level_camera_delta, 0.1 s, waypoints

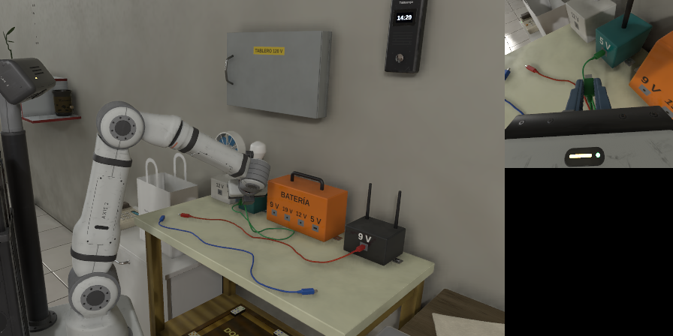R -26 451 1254, -18 59 79, 97 0 23, 16. Camera 551, 1 27 96, 100 -2 0

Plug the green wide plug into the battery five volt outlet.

R554501461500536500484
